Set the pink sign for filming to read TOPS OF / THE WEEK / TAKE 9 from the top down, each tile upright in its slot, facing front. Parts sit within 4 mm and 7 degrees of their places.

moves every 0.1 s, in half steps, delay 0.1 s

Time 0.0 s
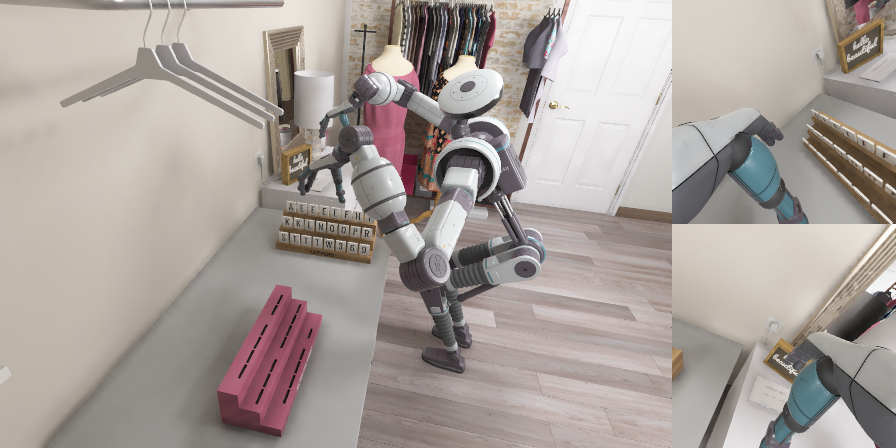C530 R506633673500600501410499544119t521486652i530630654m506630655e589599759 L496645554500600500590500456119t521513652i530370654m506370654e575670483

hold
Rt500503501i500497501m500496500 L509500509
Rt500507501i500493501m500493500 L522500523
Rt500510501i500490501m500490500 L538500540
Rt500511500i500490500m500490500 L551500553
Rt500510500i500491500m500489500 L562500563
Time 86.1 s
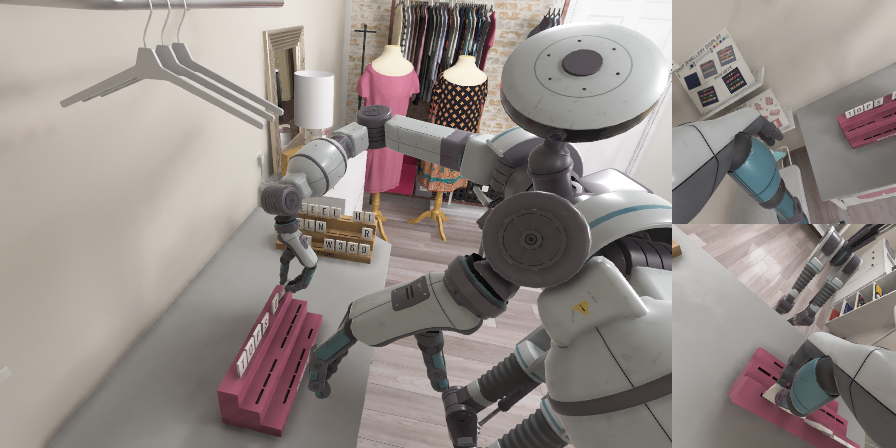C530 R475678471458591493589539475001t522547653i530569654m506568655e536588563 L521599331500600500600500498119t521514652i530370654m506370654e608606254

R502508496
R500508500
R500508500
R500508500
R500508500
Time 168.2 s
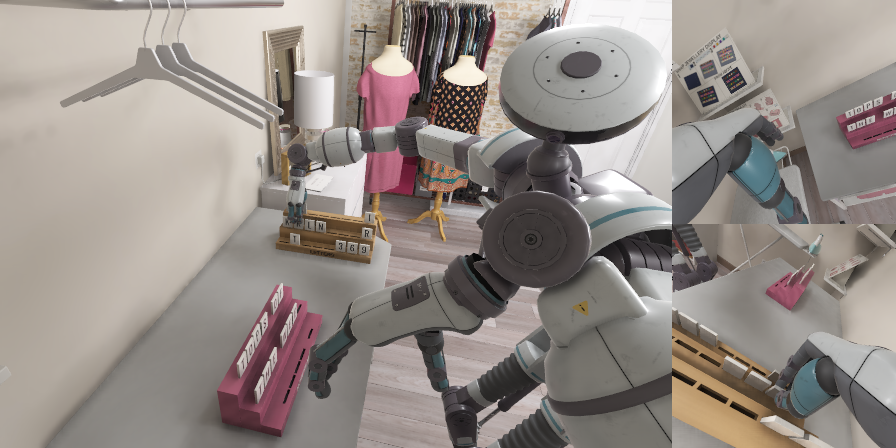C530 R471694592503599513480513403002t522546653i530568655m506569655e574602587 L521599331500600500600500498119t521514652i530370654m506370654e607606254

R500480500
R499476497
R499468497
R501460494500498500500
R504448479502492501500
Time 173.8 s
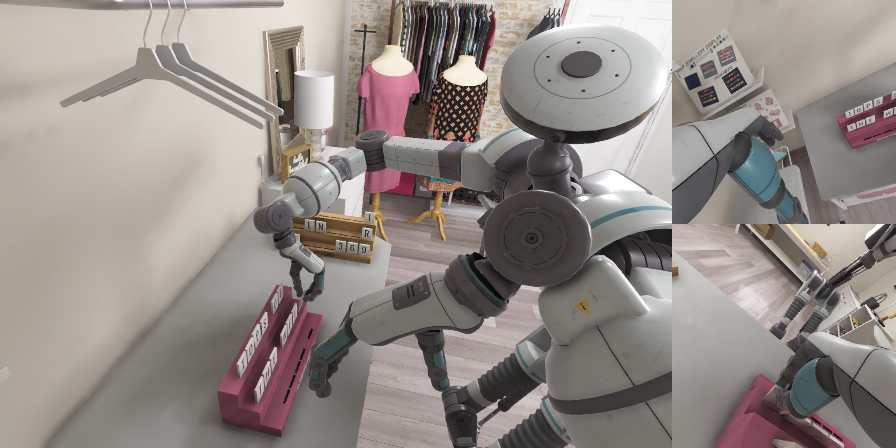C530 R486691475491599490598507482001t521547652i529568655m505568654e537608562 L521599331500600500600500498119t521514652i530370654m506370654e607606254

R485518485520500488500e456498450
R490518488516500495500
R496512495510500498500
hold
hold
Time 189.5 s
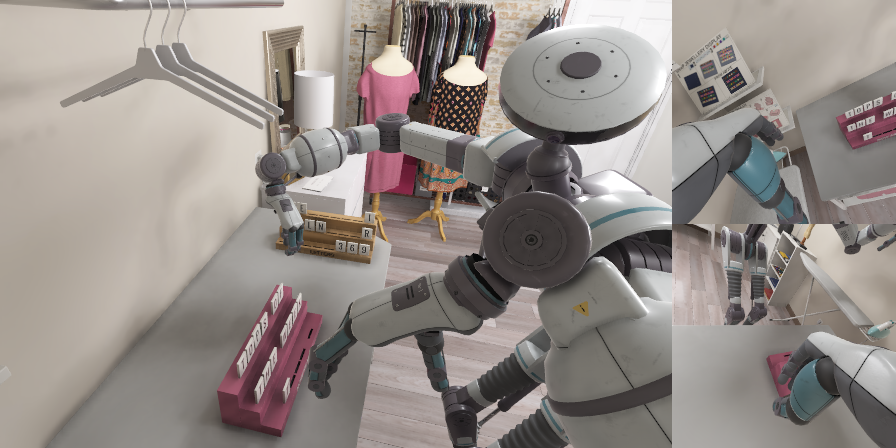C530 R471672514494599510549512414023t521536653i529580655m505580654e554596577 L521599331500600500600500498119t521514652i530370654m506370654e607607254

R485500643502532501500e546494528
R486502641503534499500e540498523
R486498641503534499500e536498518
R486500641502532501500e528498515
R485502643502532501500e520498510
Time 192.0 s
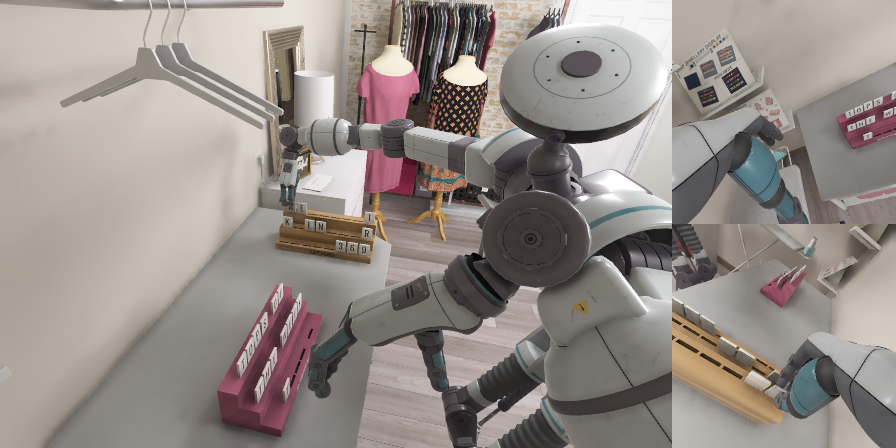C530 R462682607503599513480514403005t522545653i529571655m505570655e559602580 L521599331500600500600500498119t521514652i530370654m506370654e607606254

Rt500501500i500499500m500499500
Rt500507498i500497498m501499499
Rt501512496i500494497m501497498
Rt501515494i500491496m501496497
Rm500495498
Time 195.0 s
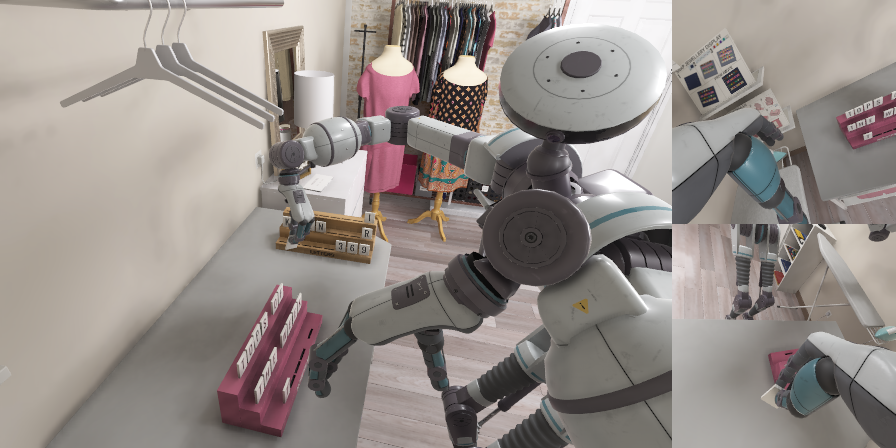C530 R477662506477596518554528420001t522547653i530568655m506569655e561591582 L521599331500600500600500498119t521514652i530370654m506370654e607606254

R521504360500466504500e428504452
R521502360499468506500e426504446
R522506361499468506500e424506438
R522514361499466506500e421512430
R521518363499466506500e423510427
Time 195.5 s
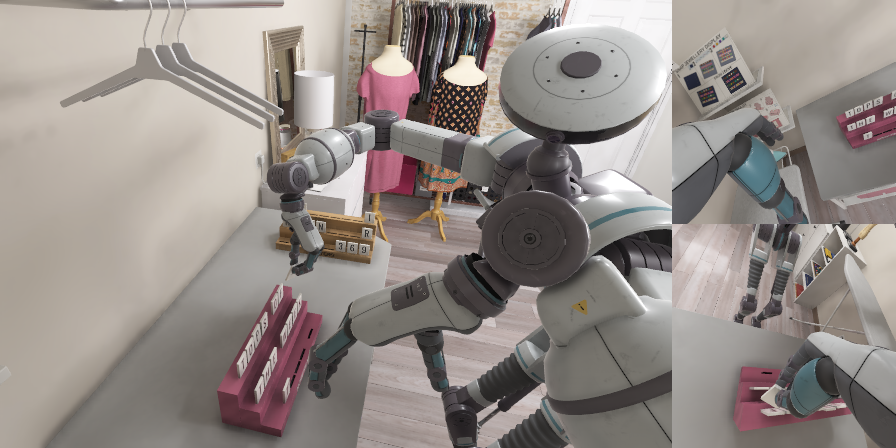C530 R482664470468594510573532440001t522547653i530568655m506569655e543592569 L521599331501600500600499498119t521514652i530370654m506370654e607606254

R520528364497468505500e423516418
R520534366497468505500e426520412
R520548371497468505500e430526408
R519562379496470507500
R516578398497476505500
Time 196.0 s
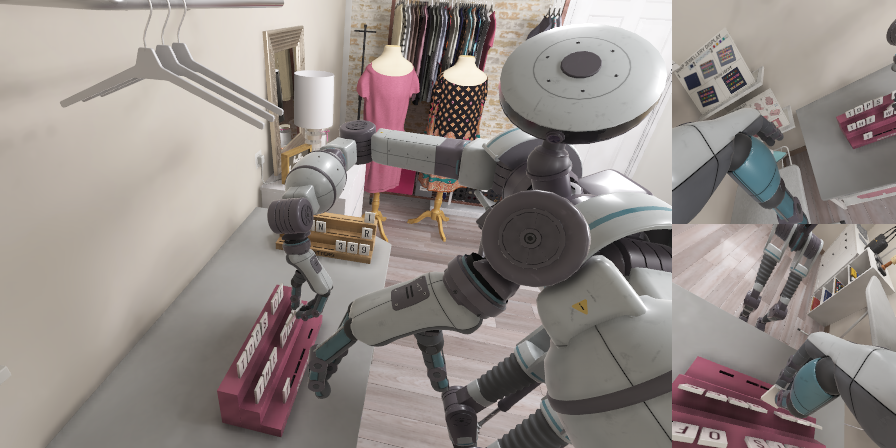C530 R487673435462592499586535463001t522547653i530568655m506569655e523596547 L521599331501600500600499498119t521514652i530370654m506370654e607606254

R513590419497482505500
R509592448498488504500t503513496m500494497e482550452
R504582475499492502500e492538471
R501564494e500530487
R500548500e503526495
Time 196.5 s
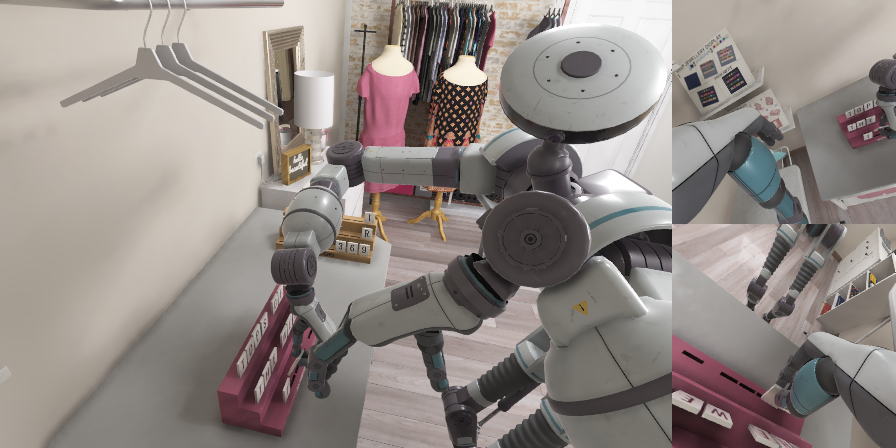C530 R489694419460591493589537474001t522547653i530568655m505568654e514608530 L521599331500600500600500498119t521514652i530370654m506370654e607606254

R500526500e502514501
R500510500
hold
hold
R500502500500498500500
R501504498502492496500
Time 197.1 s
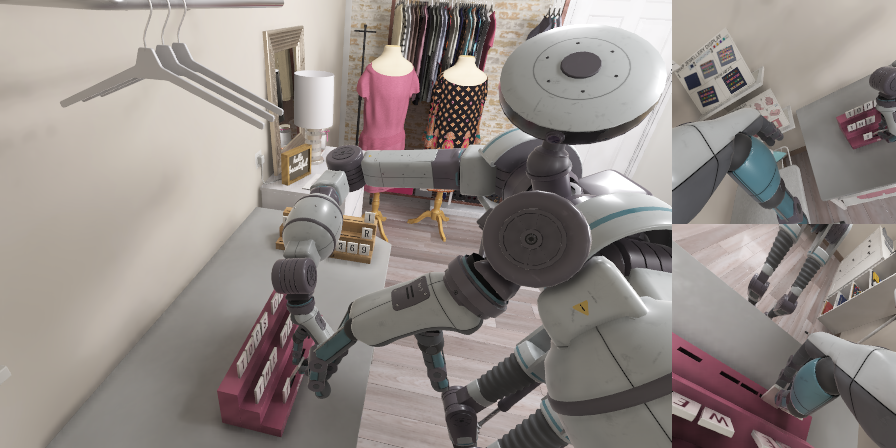C530 R490699419460591493589537474001t522547653i530568655m505568654e515612529 L521599331500600500600500498119t521514652i530370654m506370654e607606254

R501508498503492495500
R498508499
R500508500
R500508500
R502508501
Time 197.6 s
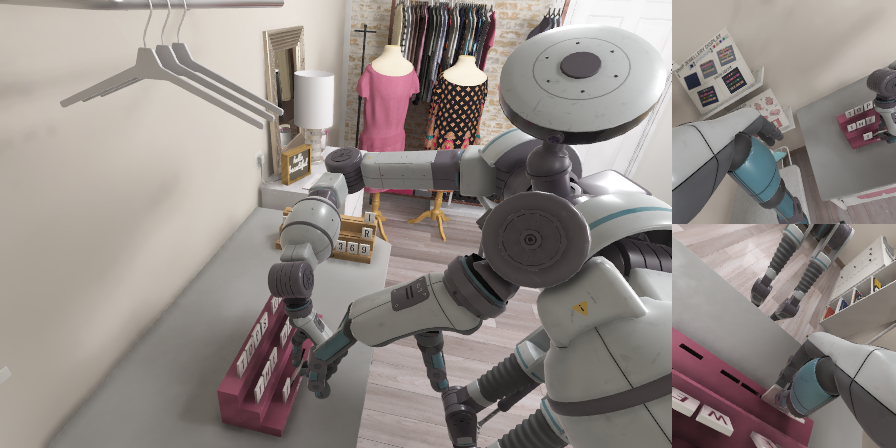C530 R490701418462592493591536478001t522547653i530568655m505568654e514613528 L521599331501600500600499498119t521514652i530370654m506370654e607606254

R500508500
R500508500
R500508500
R500508500
R500500500
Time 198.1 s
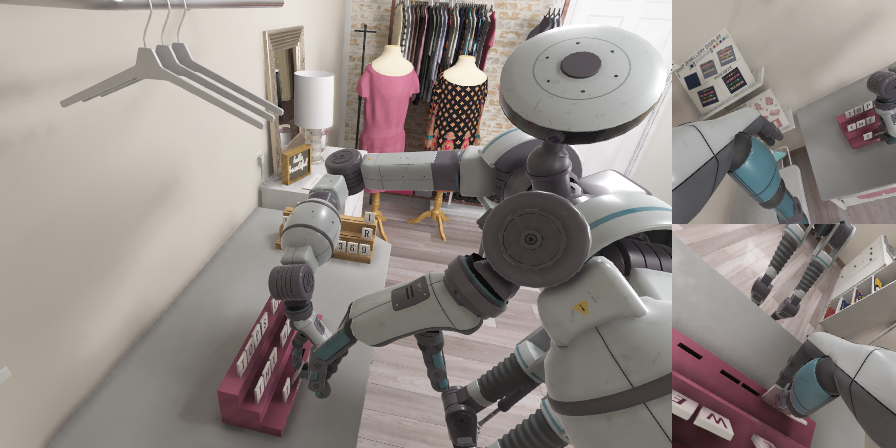C530 R490702418462592492591536478001t522547653i530568655m505568654e514614528 L521599331500600500600500498119t521514652i530370654m506370654e607606254

hold
hold
hold
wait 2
R495498504497496489500
R492496507496494478500
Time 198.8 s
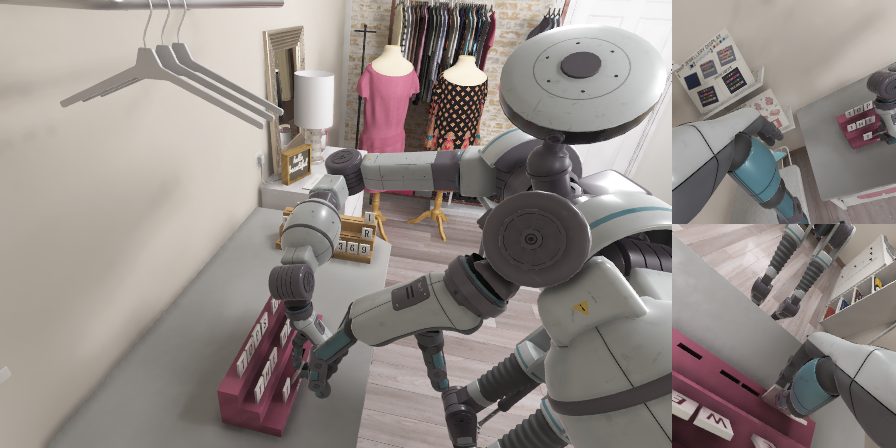C530 R490702418462592492591535478001t522547653i530568655m505568654e514614528 L521599331500600500600500498119t521514652i530370654m506370654e607606254

R489496508494496472500
R490498506495496475500
R486502506498496474500
R479506501503496472500
R477510493513496475500t501513496i499490496e476506438
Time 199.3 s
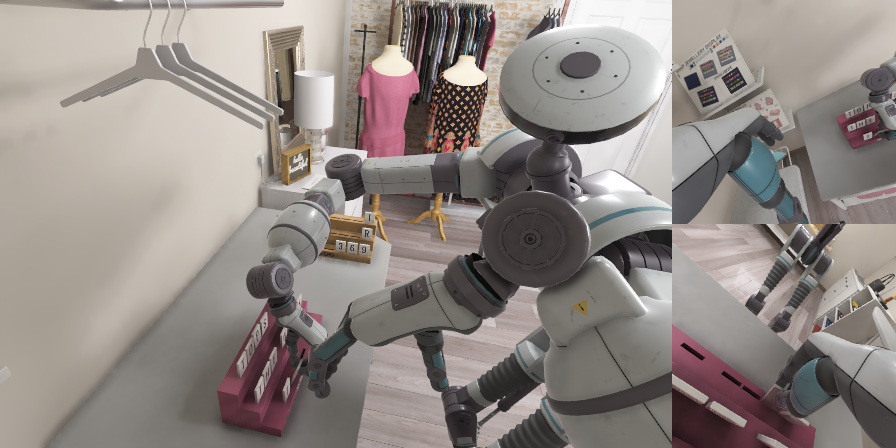C530 R488702420483598488597515481001t522547653i530568655m505568654e514618526 L521599331500600500600500498119t521514652i530370654m506370654e607606254

R481516485519498481500e471500425
R485518485520500488500
R490516488516500495500
hold
hold
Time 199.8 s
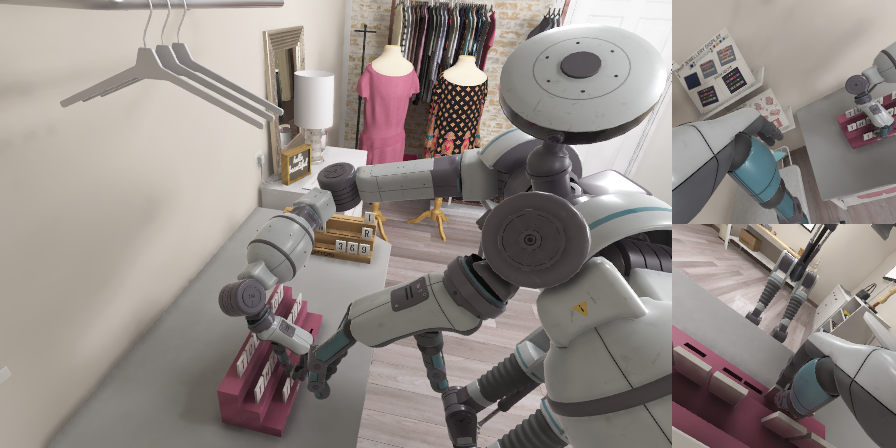C530 R484705418498600500599502483001t522547653i530568655m505568654e509619511 L521599331501600500600499498119t521514652i530370654m506370654e607606254

R499506502
hold
Rt502510497i500493497m501496498
R497506501t500503499i500498499m500499499
R496506503t500499500i500501500m500501500
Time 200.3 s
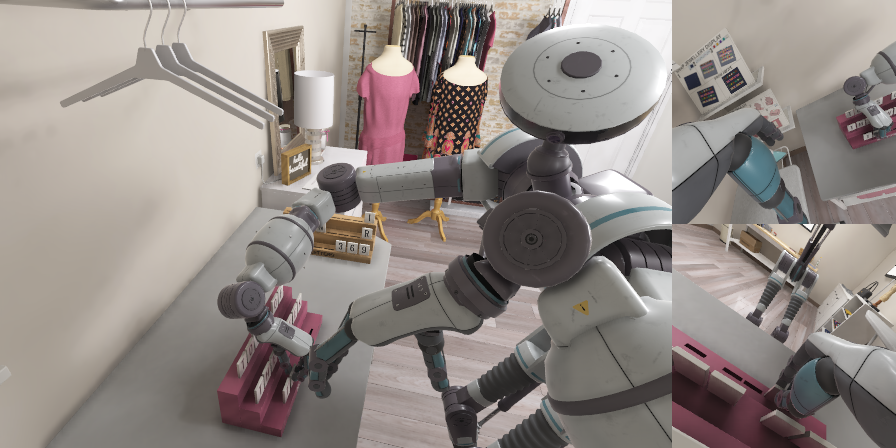C530 R484705417498600501599502483001t522547653i530568654m506568654e509619510 L521599331500600500600500498119t521514652i530370654m506370654e607606254

R496506503
Ri500501500m500501500
Rt500499500i500501500m500501500
Rt500497500i500503500m500503500
R500496500t500493500i500508500m500508500
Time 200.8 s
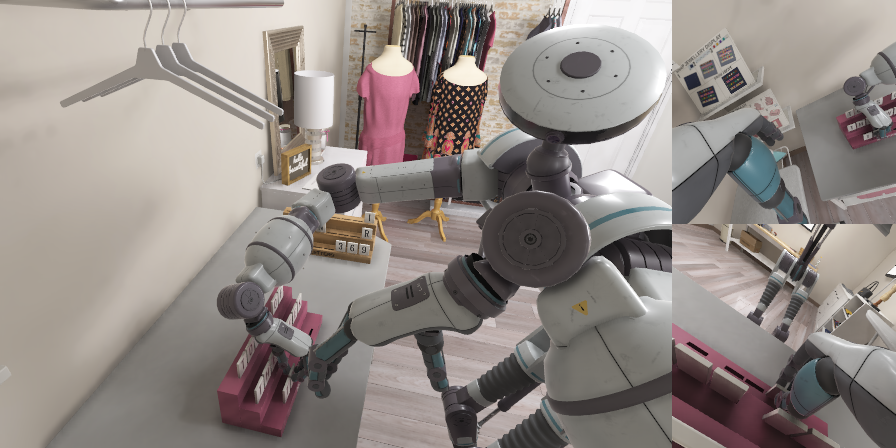C530 R484705418498600501599502483005t522545653i530570655m505569654e509619510 L521599331500600500600500498119t521514652i530370654m506370654e607606254

R500492500t500491500i500510500m500510500
R503476499t500494500i500507500
R504458500
R503436508500502500500e496464521
R499422524501506498500e500454534
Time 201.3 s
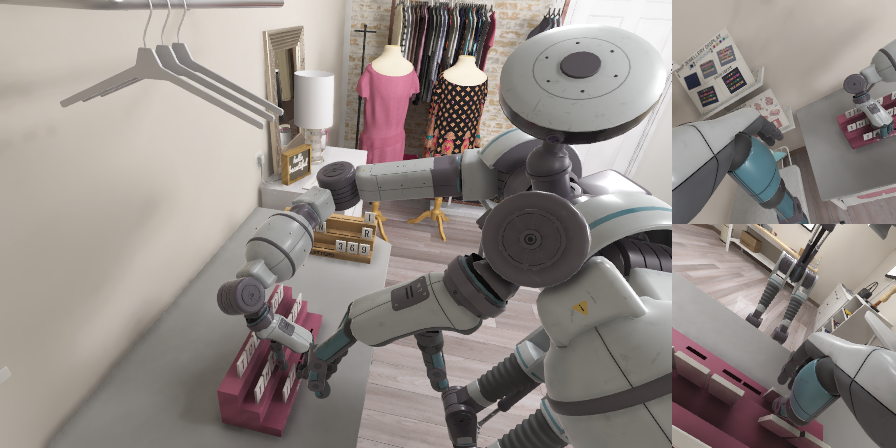C530 R484701418497600501599503483023t521536653i530580655m505580654e509617511 L521599331501600500600499498119t521514652i530370654m506370654e607606254

R491414552500514500500e511452562
R487418581500522500500e526454590
R486434610500530500500e540460611
R482446626502532501500e552466617
R482462635502534501500e562474615
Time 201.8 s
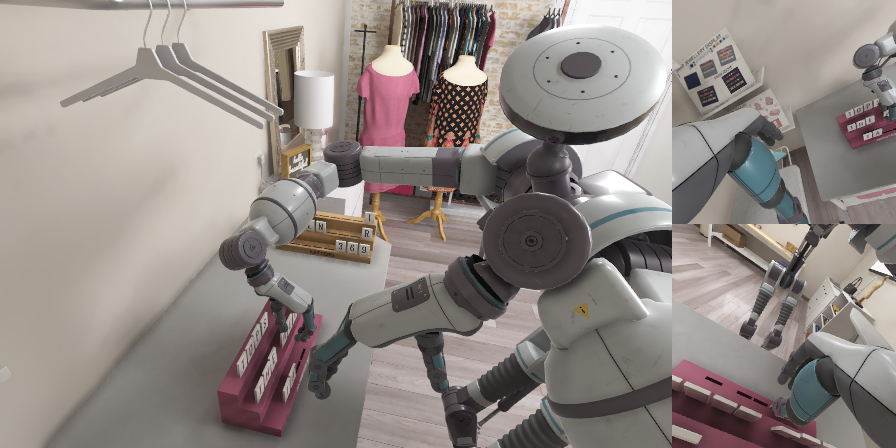C530 R482681433497600502595504469024t521536653i530580655m505580654e513605529 L521599331500600501600500498119t521514652i530370654m506370654e607607254

R481470637502536501500e568478609
R480480638502536501500e573482603
R480488638502536501500e575486595
R480492638501536503500e575486586
R482496639504536502500e573492576
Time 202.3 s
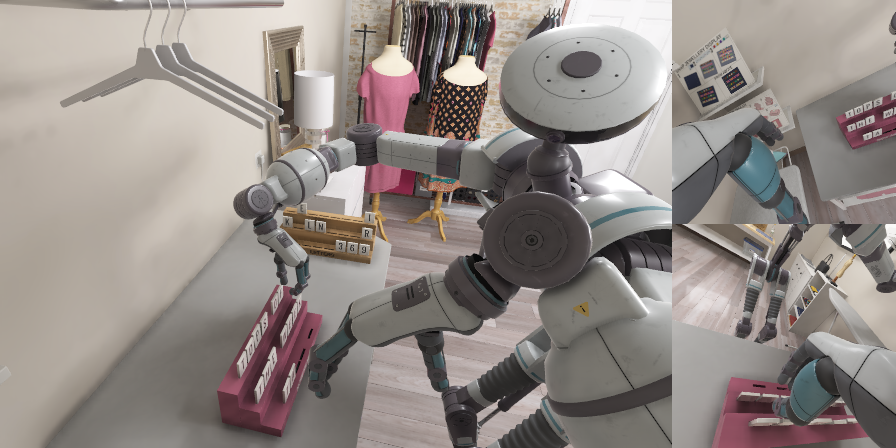C530 R477674468496600504580506441024t521536653i530580655m505580654e531600557 L521599331500600501600500498119t521514652i530370654m506370654e607607254

R480496638504536502500e572490569
R480498638502536501500e570490561
R480498638502536501500e569492554
R480498638504536502500e564492546
R480502638504538502500e556492540
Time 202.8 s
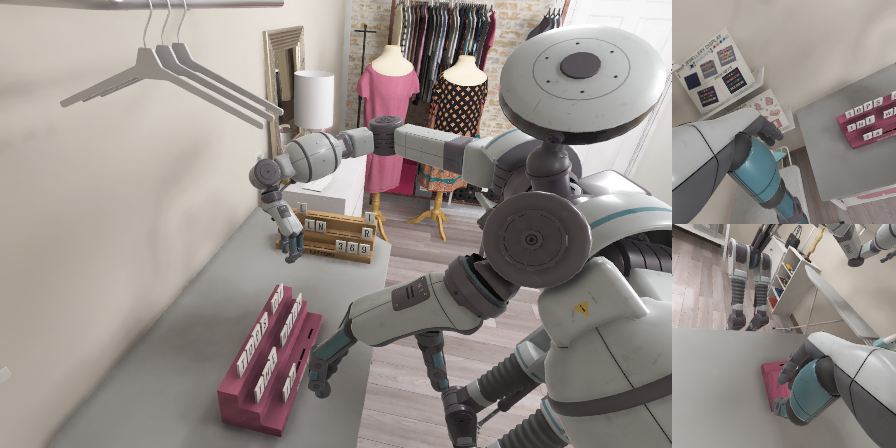C530 R472673504497600506557507418024t521536653i530580655m505580654e550598574 L521599331500600500600500498119t521514652i530370654m506370654e607607254

R480504638504538502500e556494536
R479500640504536502500e548494529
R479500640504536502500e540494523
R480506638504536500500e534498517
R479504637504536502500e525498513
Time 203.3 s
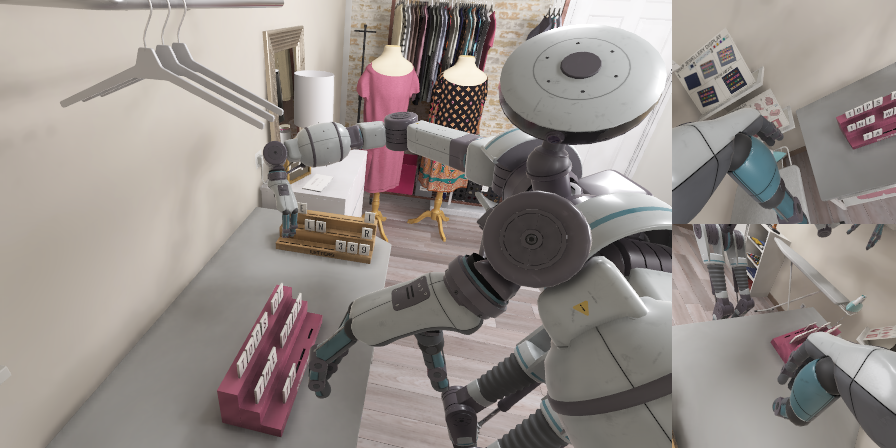C530 R467673541498600509527509404024t521536653i530580655m505580654e563596583 L521599331500600500600500498119t521514652i530370654m506370654e607607254

R481510637504536502500e513502509
R481514637506536501500e509504505
R480520629506534501500e496508498
R480524618504530502500e486510493
R484530597504526502500
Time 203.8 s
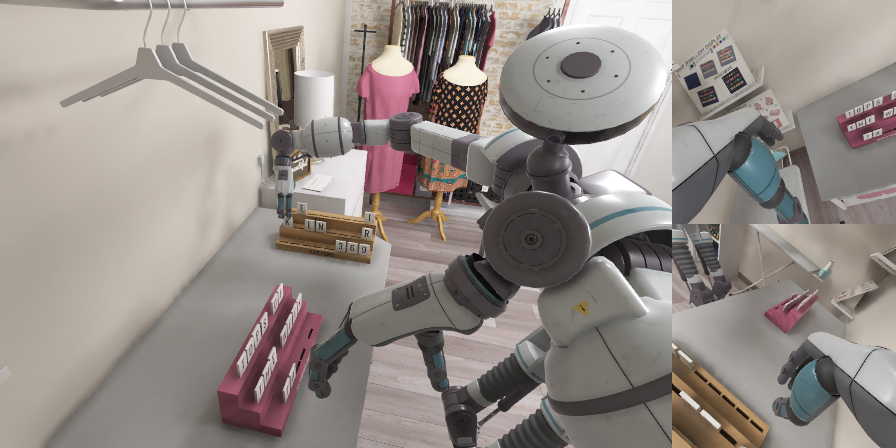C530 R462676576502599512495512401024t521536653i530580655m505580654e566597584 L521599331500600500600500498119t521514652i530370654m506370654e607606254

R488538575504520500500
R492540546504512500500
R493536521
R497524505502502501500
R498508499
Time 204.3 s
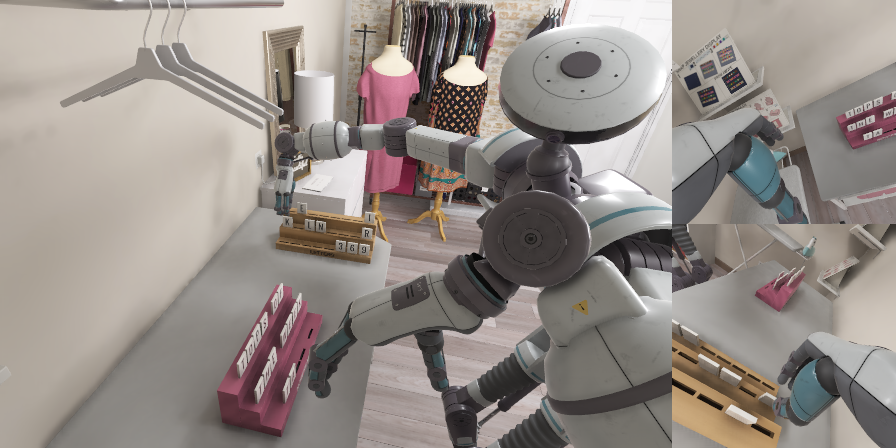C530 R460684594504599513480514403024t521536653i530580655m505580654e561601581 L521599331500600500600500498119t521514652i530370654m506370654e607606254

hold
hold
R500514500t500504500i500497500m500497500
R501528503t500505500i500495500m500496500
R503536504t500505500i500495500m500496500
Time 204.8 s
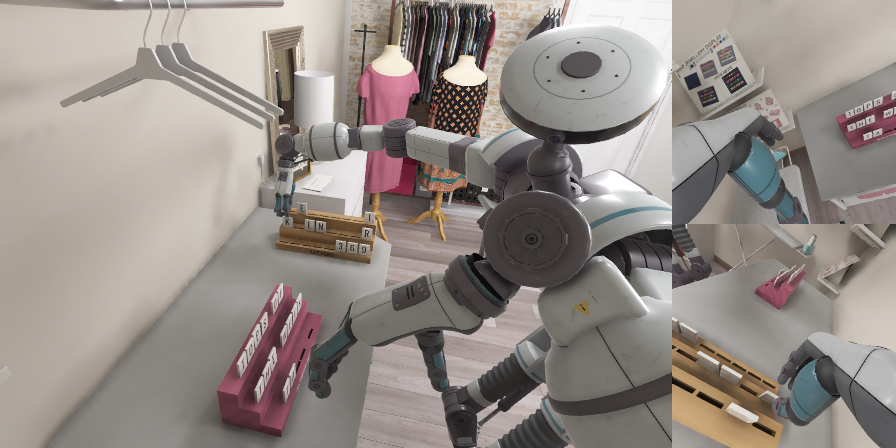C530 R460687594503599513480514403021t522538653i530578655m505579654e561603581 L521599331500600500600500498119t521514652i530370654m506370654e607606254

R500532504t500504500i500495500m500496500
R501524503t500504500i500495500m500496500
R501516503t500504500i500495500m500496500
Rt500504500i500494500m500495500
Rt500504500i500494500m500495500
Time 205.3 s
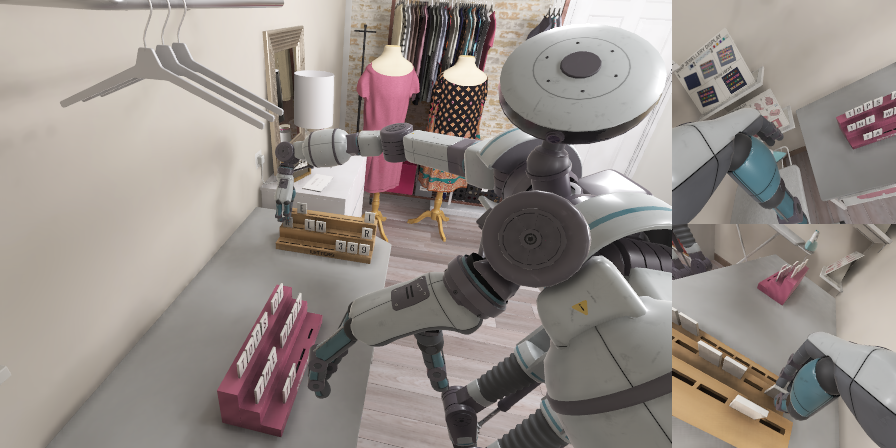C530 R460693594503599513480514403008t522544653i530571655m505573654e560606580 L521599331500600500600500498119t521514652i530370654m506370654e607606254

Rt500499500i500499500m500495500
Rm500498500
Rt500507498i500495498
Rt501514496i500491497m501499499
Rt501517495i500489496m501497498
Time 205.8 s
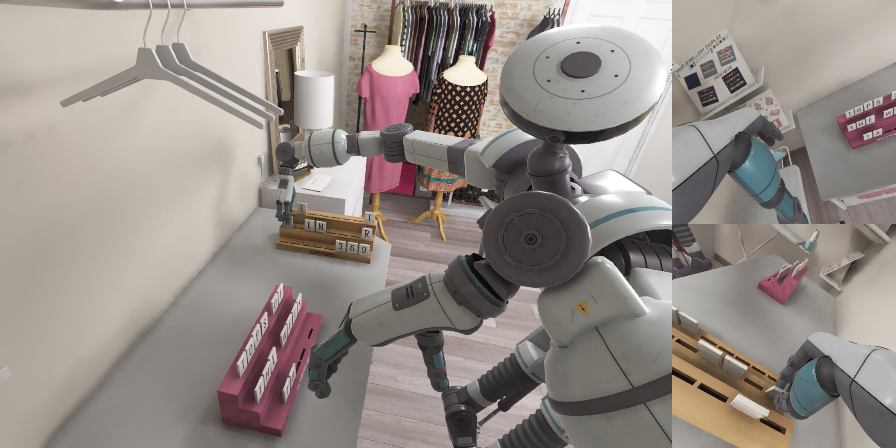C530 R460693595503599513480514403004t522544653i530568655m505568655e560606580 L521599331500600500600500498119t521514652i530370654m506370654e607606254

Rt501515495i499489496
R500500500m500496498
hold
hold
R500494500
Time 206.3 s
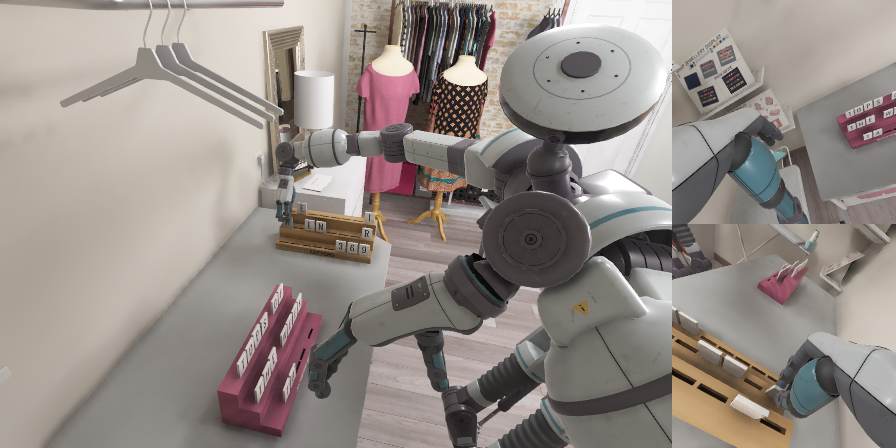C530 R460694594503599513480514403002t522546653i530568655m506569654e560606580 L521599331500600500600500498119t521514652i530370654m506370654e607606254

R500488500e503488504
R501480498e506484505
R501476498e506486505
R499466497e506484505
R498458495500498500500
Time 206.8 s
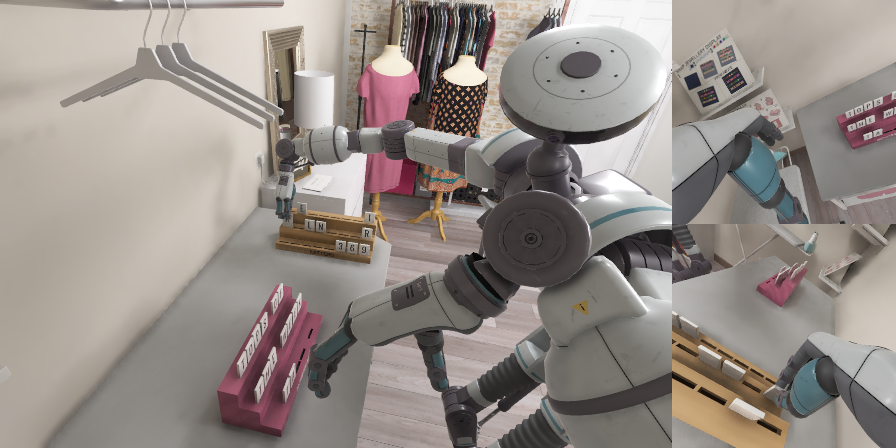C530 R460688594503599513480514403001t521547653i529568655m506569654e561603581 L521599331500600500600500498119t521514652i530370654m506370654e607606254

R501440485500496500500
R507428470502492501500
R513422439504484502500
R520426409504476502500e536468521
R524440384504470502500e532470517
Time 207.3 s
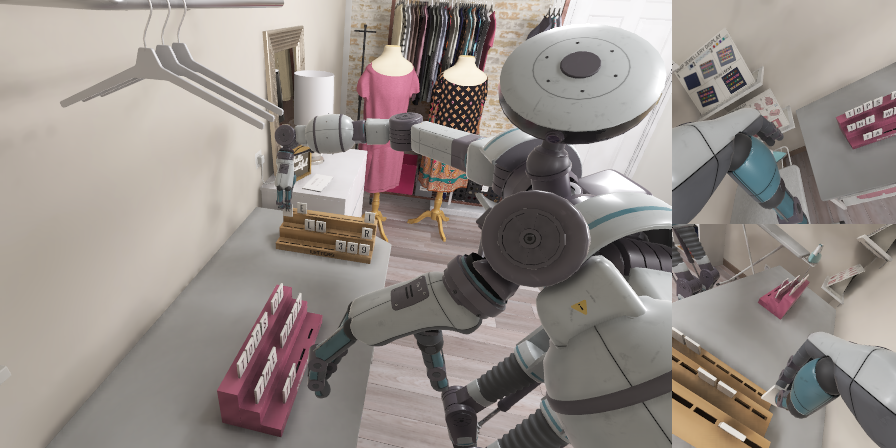C530 R461673585501599516488516402001t521547653i529568655m506569654e566597585 L521599331501600500600499498119t521514652i530370654m506370654e607606254

R525454369505466503500e521476511
R527470361505462503500e511486506
R528480359505462503500e502492501
R530488358503462504500e493498496
R529490357502462505500t502512496m500495498e486496493
